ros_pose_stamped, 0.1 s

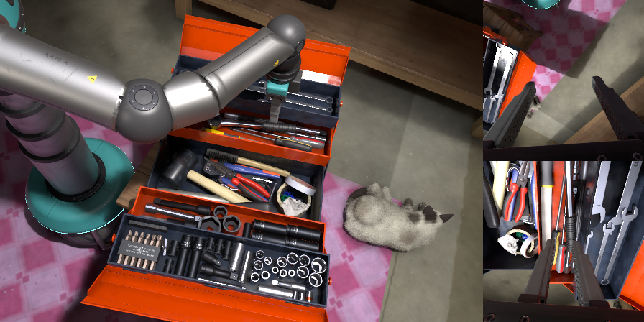R 528 -271 220, 11 1 -99, 54 84 7, 24. L 398 118 442, 0 0 -100, 0 100 0, 80. Camera 228 -680 897, 24 41 -88, 93 -35 9
right_pose: {position: {x: 0.5279, y: -0.2713, z: 0.2197}, orientation: {x: 0.285, y: 0.957, z: 0.020, w: 0.052}}
right_gripper: {position: 0.0240}
left_pose: {position: {x: 0.3980, y: 0.1181, z: 0.4422}, orientation: {x: 0.000, y: -1.000, z: 0.000, w: 0.000}}
left_gripper: {position: 0.0800}

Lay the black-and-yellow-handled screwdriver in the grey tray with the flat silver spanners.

right_pose: {position: {x: 0.5469, y: -0.2953, z: 0.1957}, orientation: {x: 0.293, y: 0.954, z: 0.023, w: 0.054}}
left_pose: {position: {x: 0.3981, y: 0.1182, z: 0.4421}, orientation: {x: 0.000, y: -1.000, z: 0.000, w: 0.000}}
